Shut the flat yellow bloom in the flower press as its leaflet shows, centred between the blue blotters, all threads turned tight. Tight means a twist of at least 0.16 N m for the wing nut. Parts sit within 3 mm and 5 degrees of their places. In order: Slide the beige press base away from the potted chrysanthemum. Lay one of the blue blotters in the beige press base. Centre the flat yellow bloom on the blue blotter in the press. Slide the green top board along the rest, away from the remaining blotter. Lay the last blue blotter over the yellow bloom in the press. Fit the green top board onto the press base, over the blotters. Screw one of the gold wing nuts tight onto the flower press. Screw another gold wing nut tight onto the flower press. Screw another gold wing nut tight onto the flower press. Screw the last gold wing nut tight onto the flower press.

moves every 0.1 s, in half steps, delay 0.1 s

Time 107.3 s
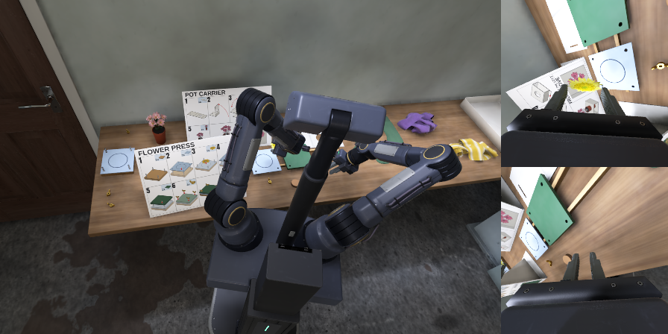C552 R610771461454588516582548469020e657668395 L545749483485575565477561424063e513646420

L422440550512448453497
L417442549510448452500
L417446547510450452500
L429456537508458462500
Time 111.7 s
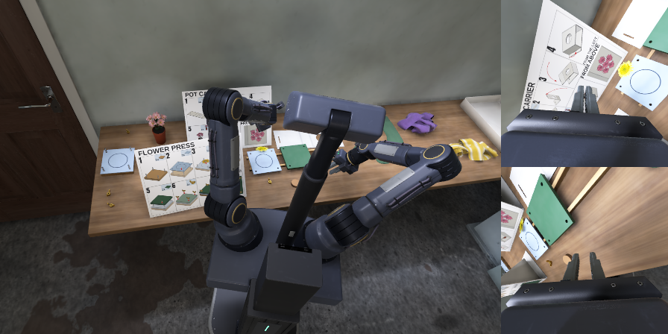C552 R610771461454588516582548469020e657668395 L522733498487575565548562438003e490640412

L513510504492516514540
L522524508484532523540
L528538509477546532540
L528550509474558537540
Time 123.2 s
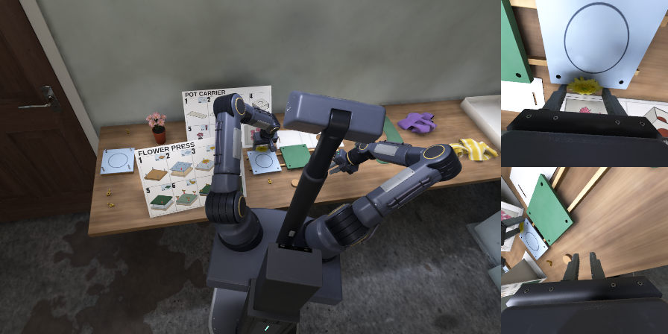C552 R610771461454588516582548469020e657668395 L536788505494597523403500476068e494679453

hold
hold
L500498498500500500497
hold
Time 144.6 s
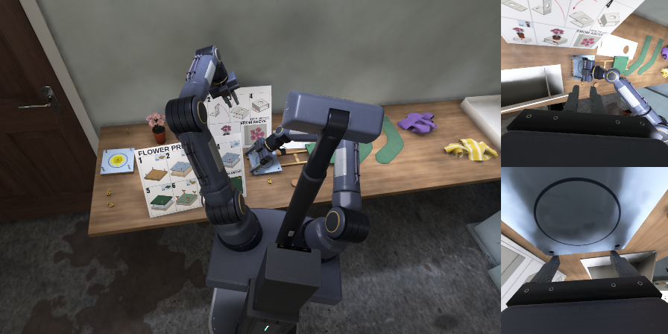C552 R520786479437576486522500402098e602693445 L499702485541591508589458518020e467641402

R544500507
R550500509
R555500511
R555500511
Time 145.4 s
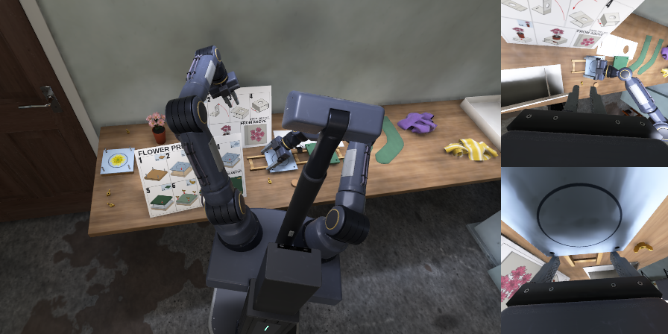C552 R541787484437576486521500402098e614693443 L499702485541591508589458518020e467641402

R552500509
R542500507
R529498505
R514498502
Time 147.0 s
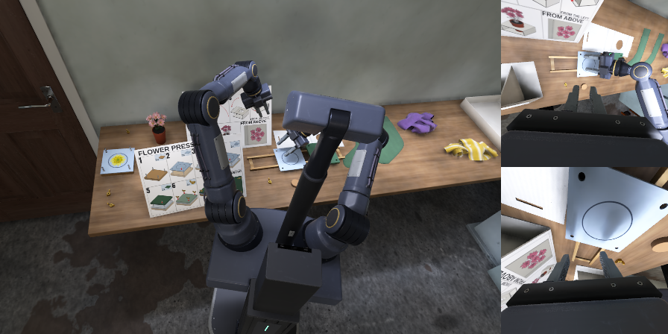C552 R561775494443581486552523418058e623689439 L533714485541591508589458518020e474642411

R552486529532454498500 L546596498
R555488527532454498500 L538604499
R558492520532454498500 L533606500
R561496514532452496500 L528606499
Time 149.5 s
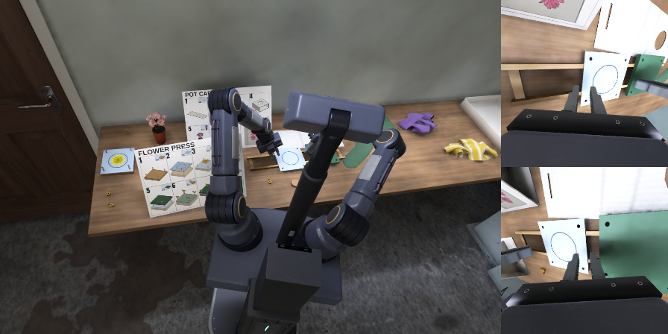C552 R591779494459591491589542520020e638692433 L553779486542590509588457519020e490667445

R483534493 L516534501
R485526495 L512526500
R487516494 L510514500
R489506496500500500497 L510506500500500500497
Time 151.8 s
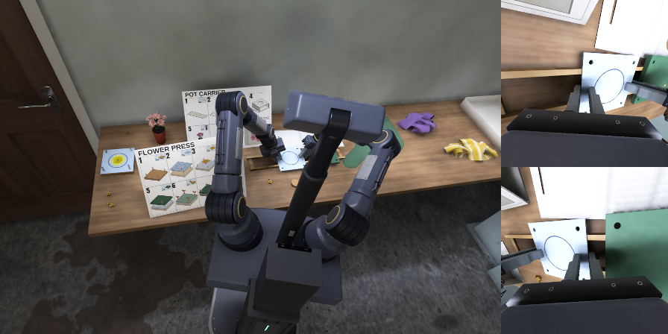C552 R587788493460591491589541518017e636695435 L557788487541591509589458518016e496673450

R490462492 L505460495
R493444481 L507444483
R494432467499498504500 L507430468
R496418452499498506500e525450459 L508418454501500496500
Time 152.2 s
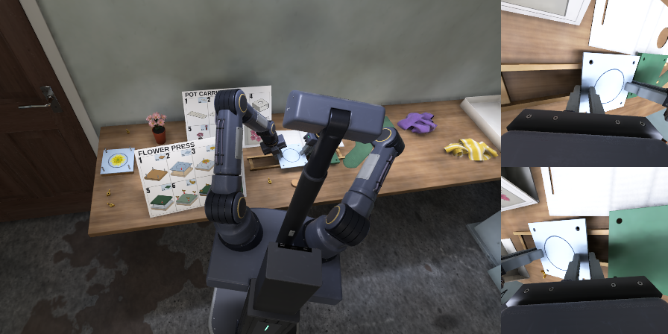C552 R587780492460591491589541518017e637689432 L557780486541591509589458518016e495667446

R497408440499500506500 L508408442501500494500
R498408431499500506497 L506406432
R497410427 L506410428501500496500
R499412423497500505500 L507412424501500496497
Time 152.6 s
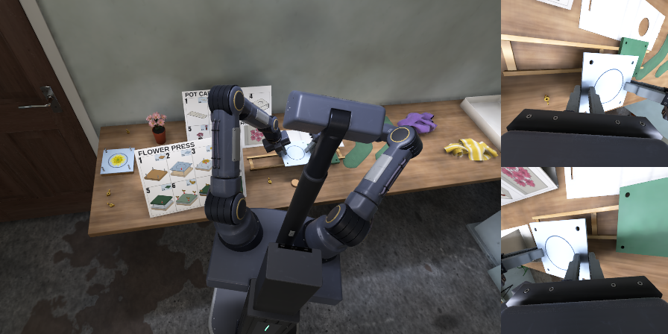C552 R588762480457590492588544519017e642675421 L558762474543590510588456519015e491653432

R500414421497500507500 L507414422501500496500
R500416419 L506416420501502494500
R500418417499498504500 L506420418
R499428425497498505497 L505430424499500496500
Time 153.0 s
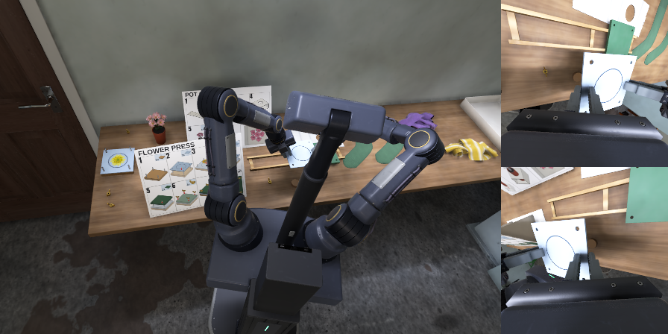C552 R589744464454588491587547518016e644660403 L559743458546588511586453518015e485641414

R499442439 L505444438
R497462460499500504500 L503462461500500498497
R496478476 L502478477
R496490489 L502490489
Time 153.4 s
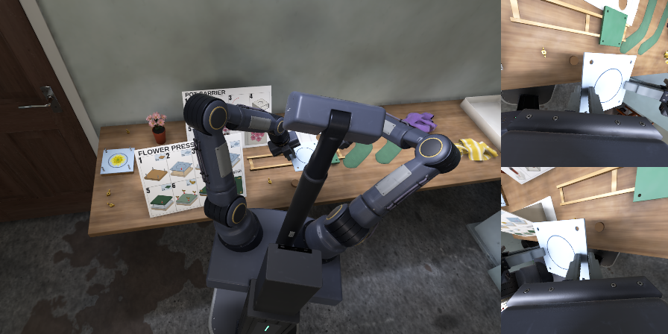C552 R589731451452587490585549518015e642651389 L559731445547587511586451518014e479637400

R495496495498500500497
hold
hold
hold
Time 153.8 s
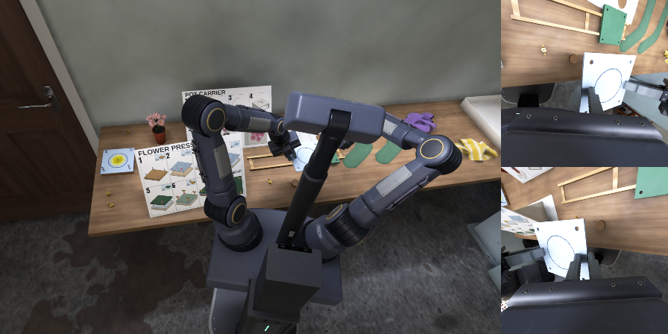C552 R590730450452587490585549517014e642651387 L559730444547587510586452518014e478637399

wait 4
B499501500
B499502499
B498503499
B497503498
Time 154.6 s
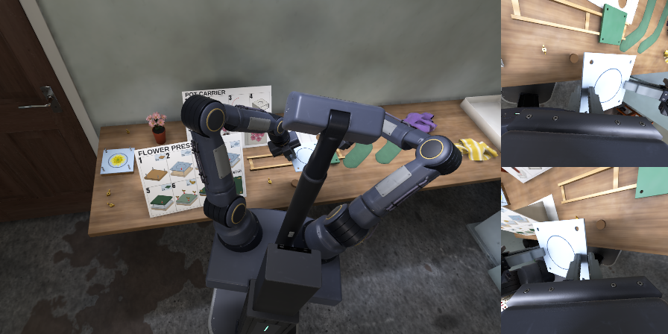C552 R589730450452587490585549517014e641651387 L559730444547587510586452518014e478637398

B496504498
B496505498
B495506498
B494507497
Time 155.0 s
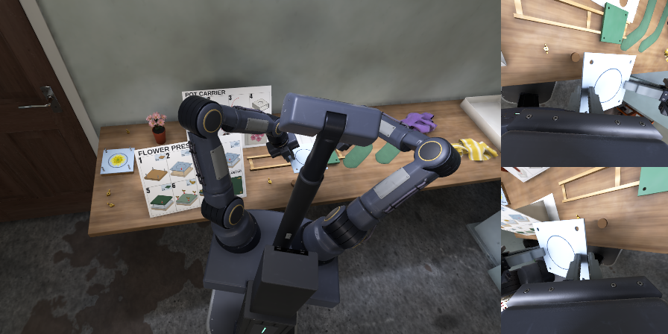C552 R588730448452587490585549517014e640651385 L557730442547587510586452518014e476637397

B494507497
B494507497
B494508497
B494508496
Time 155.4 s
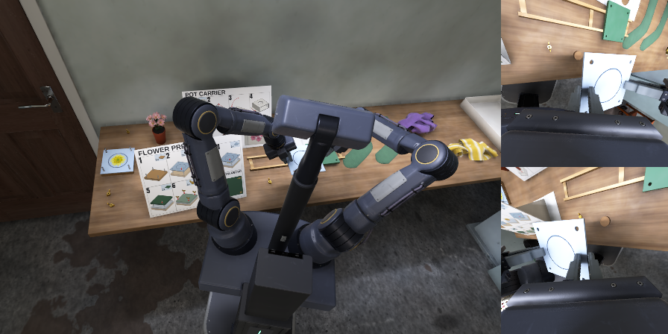C552 R585730445452587490586549516014e636651382 L555730440547588510586452517014e473637396

B494508496
B493508497
B493508497
B494507497
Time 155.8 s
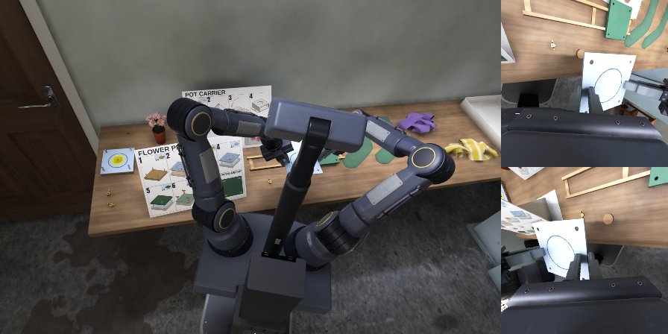C552 R582730443452587491586549515014e633651379 L552730437548587509586452516014e470637394

R495498497 B494507497
B495507497
B495507497
B495506497
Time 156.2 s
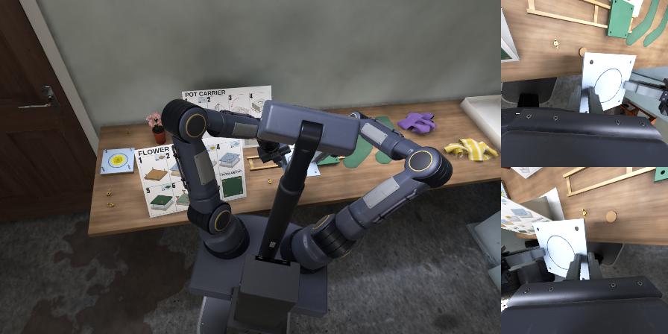C552 R579730440452587491586549514014e630651376 L549730435548587509586452515014e467637393

B496504498
B497503499
B498503499
B498503499
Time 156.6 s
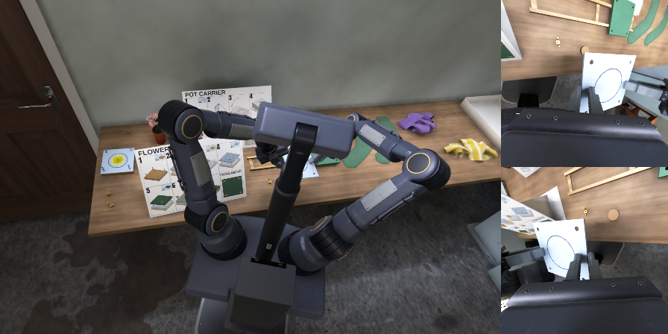C552 R578730439452587492586549514014e627651374 L547730434548587508586452515014e465637392

hold
hold
hold
B499501499
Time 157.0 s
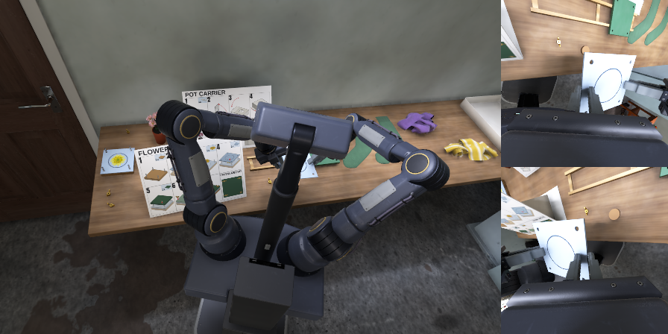C552 R577730438452587492586549514014e627651373 L547730433548587508586452515014e464637391

B498503498
B497504498
B496504498
B496505498
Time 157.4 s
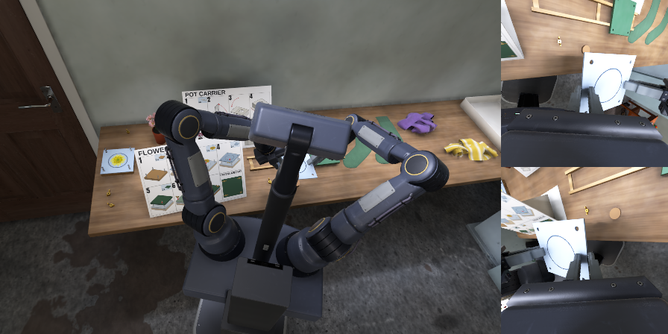C552 R576730437452587492586549513014e626651372 L546730432548587508586452514014e463637391

B495506498
B495507497
B494507497
B494507497
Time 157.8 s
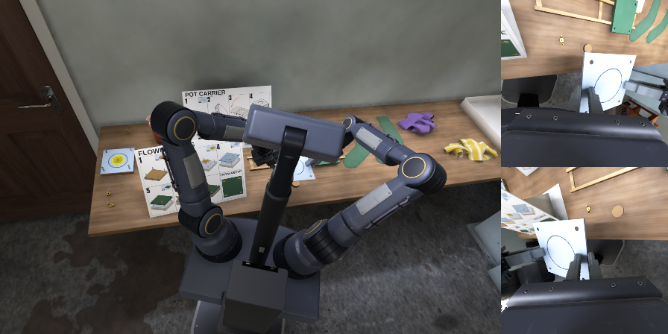C552 R574730435451587492586549513014e623651370 L544730431548587508586452513014e460637390

B493508497
B494508497
B494508497
B493508496
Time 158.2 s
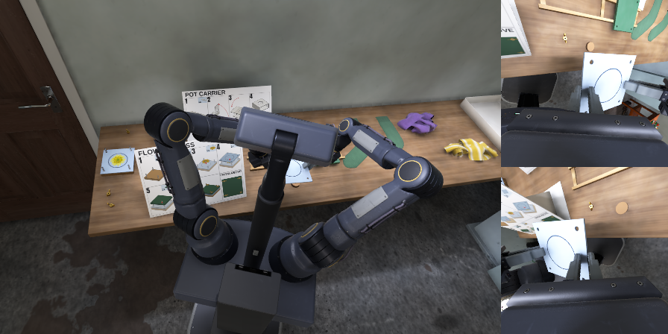C552 R571730433451587493586549512014e619651367 L540730428548587507587451513014e457637388

B493508496
B494508497
B494508497
B494507497
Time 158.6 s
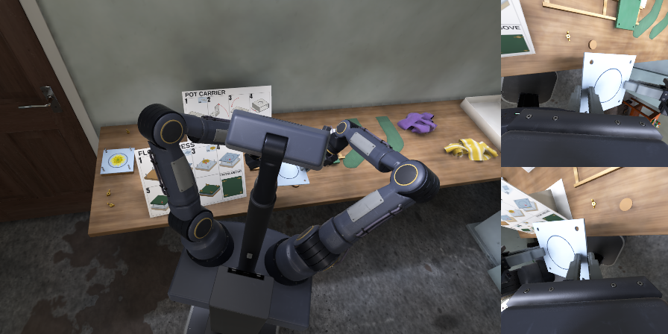C552 R568730430451587493586549511014e616651364 L537730426548587507587452512014e453637387

B494506497
B495506497
B496506497
B496505498
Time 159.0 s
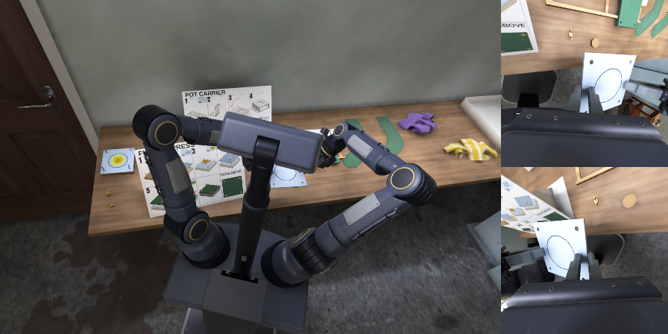C552 R565730427451587494587549510014e612651361 L535730424548587506587452511014e451637386

B497504499
B498502499
B498502499
hold
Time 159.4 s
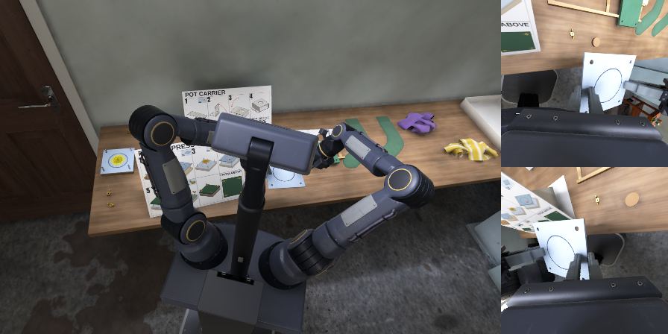C552 R564730427451587494587549510014e611651359 L534730423548587506587451511014e449637385

hold
B500501500
B499502499
B498502499
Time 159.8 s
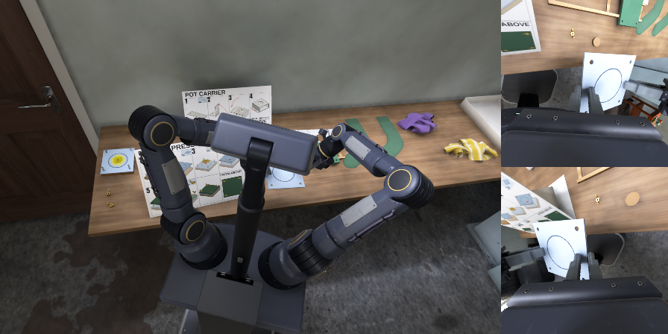C552 R564730426451587494587549510014e610651359 L533730423548587506587452511014e448637385

B497503498
B496504498
B495505498
B495506498
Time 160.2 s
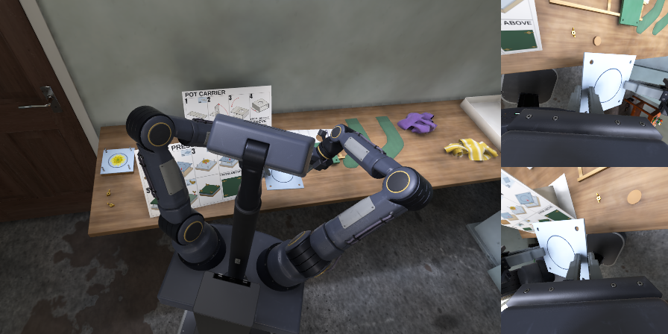C552 R562730425451587494587549509014e609651358 L532730421548587506587452510014e447637384

B495507497
B494508497
B494508497
B494507497
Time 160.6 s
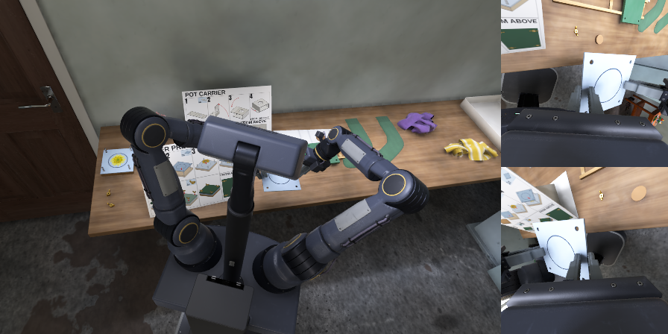C552 R559730423451587495587549508014e605651355 L529730420548587505587452509014e444637383

B494508496
B493508496
B493508496
B493508497
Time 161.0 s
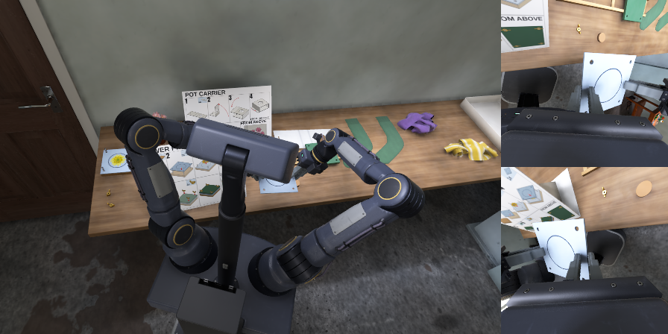C552 R556730420451587495587549507014e602651352 L526730417548587505587452508014e440637382

B494508497
B495507497
B495507497
B495506497
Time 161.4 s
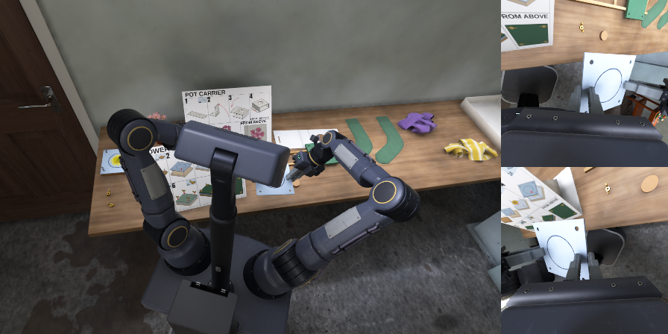C552 R553730418451587496587549507014e598651349 L523730415548587504587452508014e437637381

B495505498
B496504498
B497504498
B498503499
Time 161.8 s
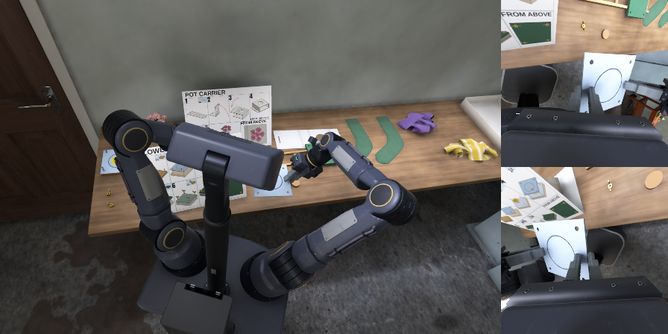C552 R551730416451587496587549506014e595651347 L521730414548587504587452507014e435637380

B498502500
hold
hold
B499501499
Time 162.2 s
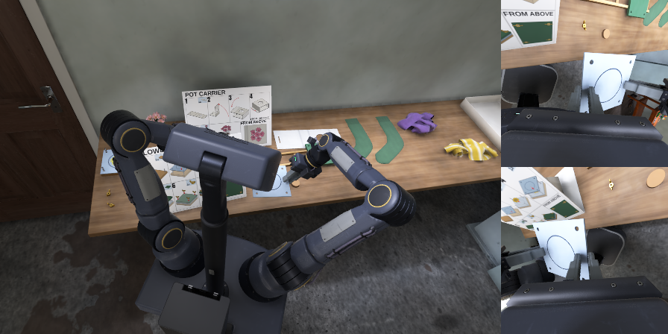C552 R551730416451587496587549506014e594651346 L520730413548587504587451507014e434637379

B499502499
B498503499
B497504498
B496505497
